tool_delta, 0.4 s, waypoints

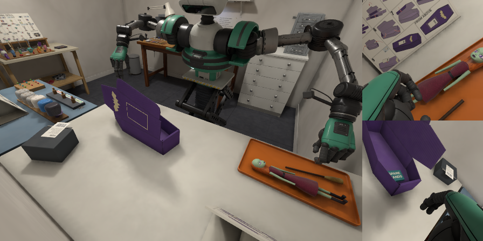R -300 331 874, 1 100 0, -18 0 -98, 80, tips 16 0 125, 24 94 125, 7 95 125, -10 40 66, -22 39 59. L 451 404 360, 1 100 1, 49 -1 87, 15, tips 17 -25 107, 17 -67 108, 6 -44 74, -10 -40 66, -21 -39 60. Base. Camera 1272, 2 59 81, 100 -3 0

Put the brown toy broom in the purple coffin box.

R500500500500500500499t500500500i500500500m500500500r500500501l500500500 L486503514500500494498t501497500i500502500m500500501r500499500l500500499 B500500500
